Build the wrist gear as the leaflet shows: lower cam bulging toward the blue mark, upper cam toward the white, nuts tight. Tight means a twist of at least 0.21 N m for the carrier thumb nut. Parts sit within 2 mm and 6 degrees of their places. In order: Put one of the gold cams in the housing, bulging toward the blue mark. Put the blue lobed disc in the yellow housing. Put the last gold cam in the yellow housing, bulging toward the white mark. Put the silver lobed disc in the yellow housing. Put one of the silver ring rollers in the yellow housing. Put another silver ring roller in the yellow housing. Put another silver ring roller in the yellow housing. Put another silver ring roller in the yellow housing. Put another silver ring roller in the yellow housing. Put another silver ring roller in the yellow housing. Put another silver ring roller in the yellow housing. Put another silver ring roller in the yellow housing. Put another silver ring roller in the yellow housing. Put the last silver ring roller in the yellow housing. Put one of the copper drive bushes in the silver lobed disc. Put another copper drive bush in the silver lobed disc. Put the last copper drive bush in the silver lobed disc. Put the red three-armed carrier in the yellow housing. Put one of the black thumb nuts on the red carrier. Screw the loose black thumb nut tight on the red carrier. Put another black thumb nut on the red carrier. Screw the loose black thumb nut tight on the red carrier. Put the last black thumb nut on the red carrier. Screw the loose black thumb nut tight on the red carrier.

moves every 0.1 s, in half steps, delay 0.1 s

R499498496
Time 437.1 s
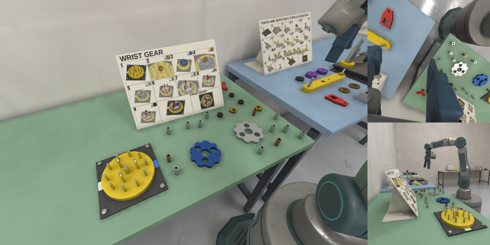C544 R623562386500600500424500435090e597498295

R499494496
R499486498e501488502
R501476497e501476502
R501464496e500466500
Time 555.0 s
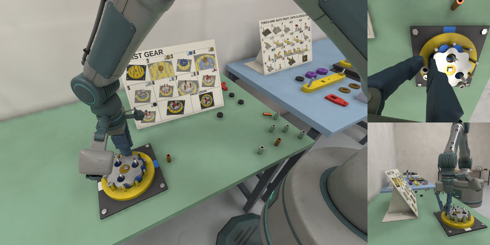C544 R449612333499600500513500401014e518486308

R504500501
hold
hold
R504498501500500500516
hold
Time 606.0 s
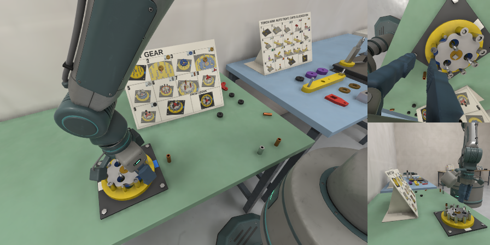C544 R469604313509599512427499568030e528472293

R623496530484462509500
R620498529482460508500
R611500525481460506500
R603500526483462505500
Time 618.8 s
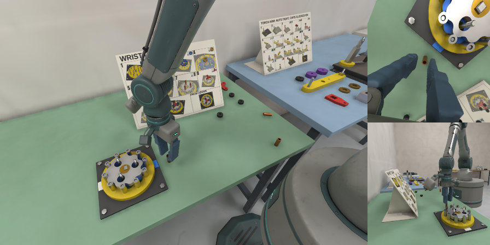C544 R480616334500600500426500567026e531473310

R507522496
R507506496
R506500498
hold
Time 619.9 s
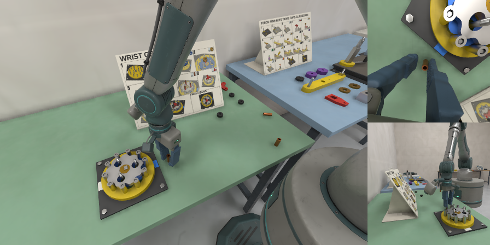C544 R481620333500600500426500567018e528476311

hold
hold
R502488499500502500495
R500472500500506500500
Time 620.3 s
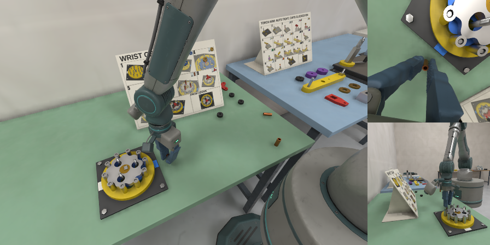C544 R481620333500600500426500567013e528476311

R491452497500512500500
R476438491501524502500
R458434482501536502500
R440434475502548499500
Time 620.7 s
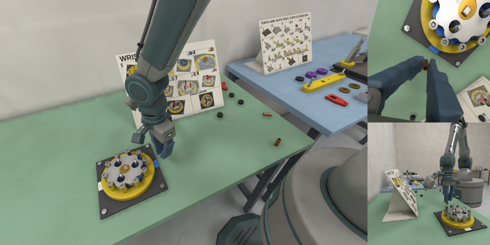C544 R477610332499600500436499577013e532472308

R430442472502550499500
R431456474500544500500
R445476478501532502500
R459498484501520502500
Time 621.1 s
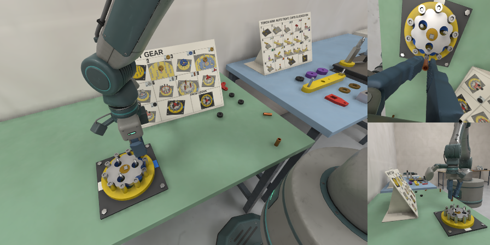C544 R462599326499600501466499594013e530471303

R475506489501512502500
hold
hold
hold
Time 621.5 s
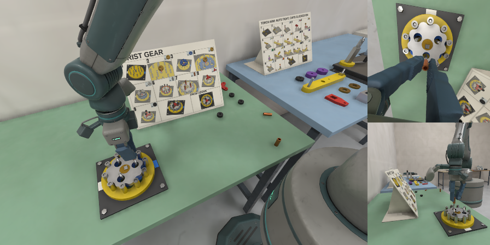C544 R457600324499600502474498596013e527474302

hold
R502502499
R501506497
R501506497
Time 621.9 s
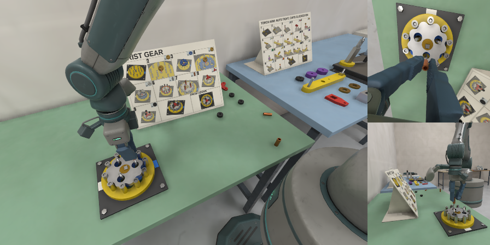C544 R457600324499600502474498596013e527474302

R502506499
R504514501
R504524499
R502526499
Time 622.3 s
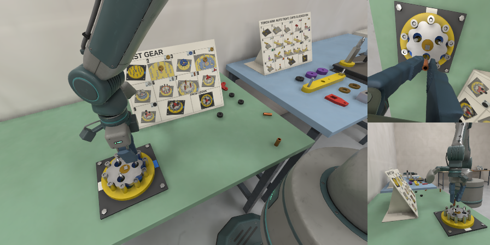C544 R457604324499600502474498596013e526475302

R502524499
R501518497
R502512499
R504510499
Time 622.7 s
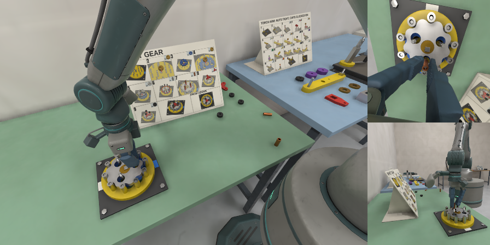C544 R457609324499600502474498596013e523478303

R504512501
R504510501
R504510501
R504504499
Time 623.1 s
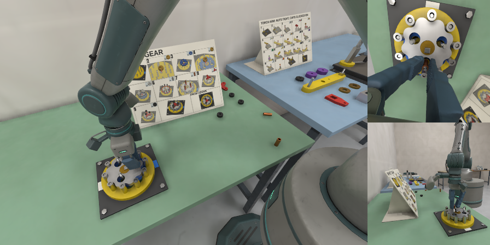C544 R457612324499600502474498596013e522480303

R501500497
hold
hold
R502498499498500501514
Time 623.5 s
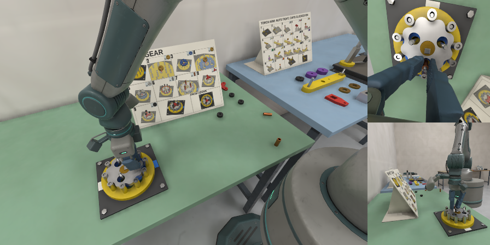C544 R457613324499600502474498596013e521480303

R502498499498500501507
R502498499500500500500
hold
R504496499
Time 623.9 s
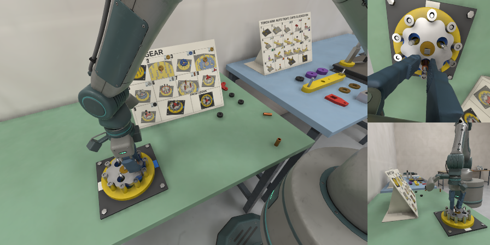C544 R457613324499600502473498596020e521480303

R504496501
hold
R503496501
R501496504
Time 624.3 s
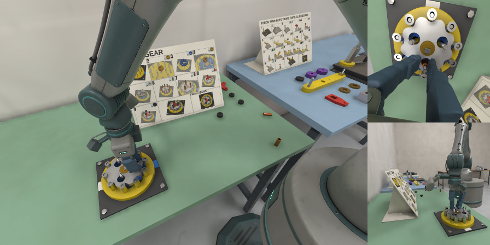C544 R457613324499600502473498596020e521480303

hold
hold
hold
R502482499500500500506
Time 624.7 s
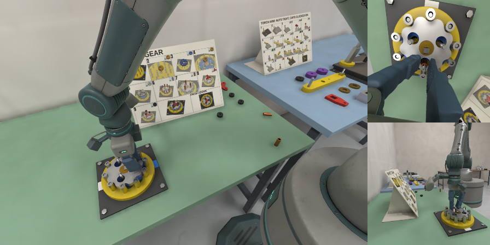C544 R457612325499600502473498596020e521480304

R502464499
R502446499
R511440501500498500500
R553452508499490503500
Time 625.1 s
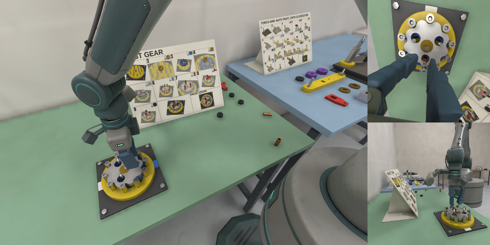C544 R457604324499600502473498596026e524477303

R598472517497480505500
R622486520496472508500
R626494520496466508500
R626500520494462508500
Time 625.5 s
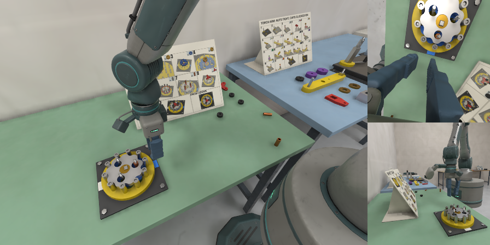C544 R477599328494600499458498591026e538466303

R626502520494460508500
R624504521494458508500
R622504520492458507500
R620506520490456507500
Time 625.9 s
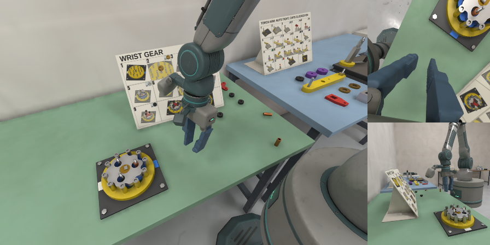C544 R504601332488599493432498574026e553458307

R622508520490454507500
R624508521489452506500
R626508520489452504500
R626512520490454501500
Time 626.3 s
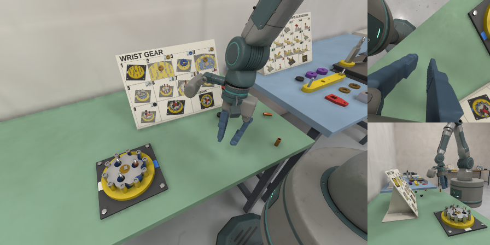C544 R531602337487597481411497546026e565456314

R626514520490456501500
R628514520489458499500
R626514520489462497500
R616516520491468497500
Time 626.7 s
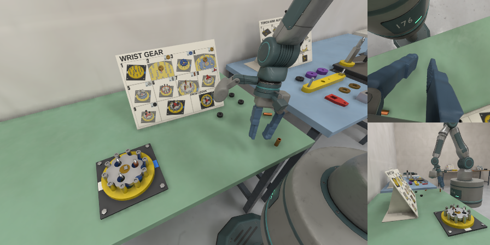C544 R558606341492595470401497516026e576457323

R602518518495474497500
R579520510497480497500
R555518508496486495500
R529512505
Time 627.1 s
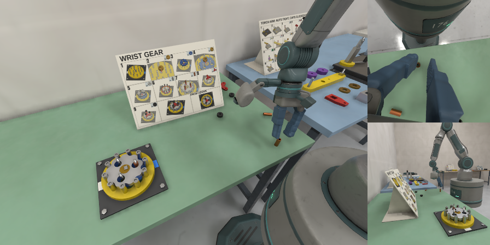C544 R578610344498594465400497500026e584461332

hold
hold
hold
hold
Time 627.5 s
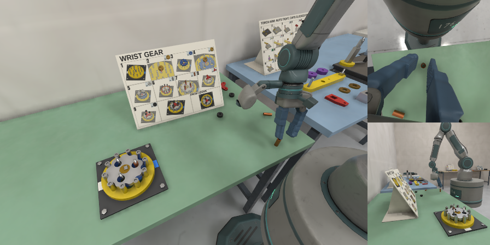C544 R581611345500593464400499498026e585462335

R499498498
R497498497
hold
hold
hold
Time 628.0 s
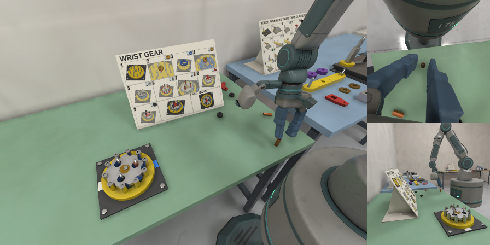C544 R580611345500593464400499498026e585462335

R501524496
R501548496
R503544497
R506524498
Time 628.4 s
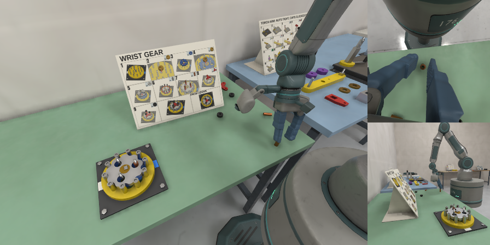C544 R580617344500593464400499498026e584466341

R505508496
hold
hold
hold
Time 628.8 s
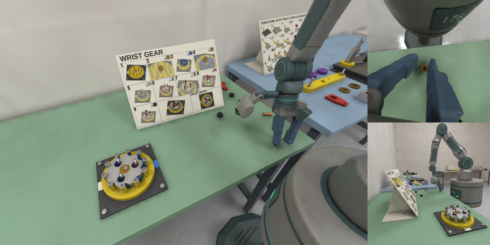C544 R581620344500593464400499498026e584468344

R499498498502500499483
hold
hold
hold
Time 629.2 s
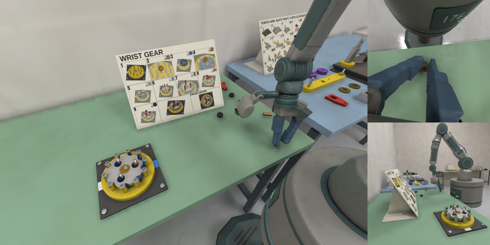C544 R581620344500594465400500498013e584468344

hold
R501498497500500500495
R495488497500498500500
R486472494501496502500
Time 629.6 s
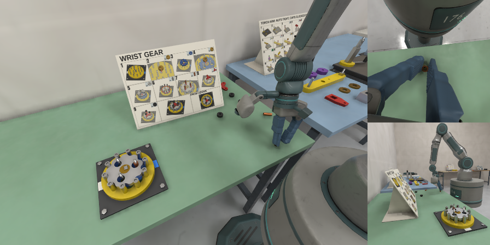C544 R581620344500593465400500497013e584468344

R461460489501494502500
R432460484500488500500
R405464480498482501500
R388466477499478503500
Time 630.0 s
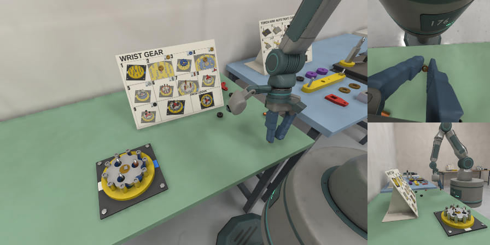C544 R570612342503594465401500490013e579463335

R381470475499476503500
R380474473499474503500
R380476473497470503500
R379478476497468505500
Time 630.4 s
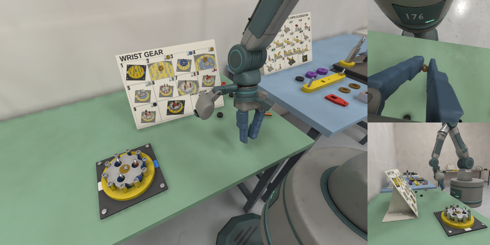C544 R544606338510594466404500471013e564461325

R379482476497468505500
R379482476499468503500
R379484478499466503500
R379484478497464503500
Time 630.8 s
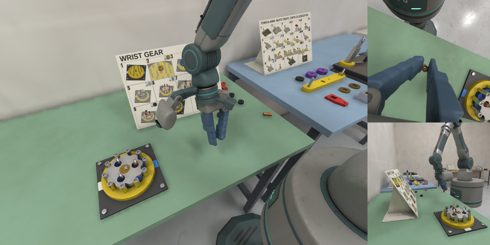C544 R518602333518594469415499448013e550464319

R379486478497466503500
R378488478499468503500
R378488480499468503500
R380490480499468503500
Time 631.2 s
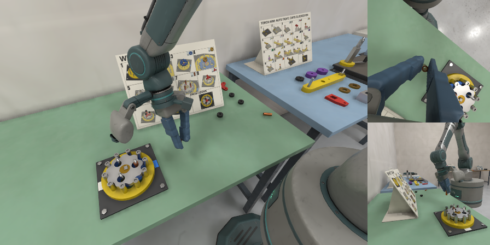C544 R491599328525593474431498427013e536471314

R380492480499470503500
R380492480499472503500
R384496480499476503500
R393498482499480503500
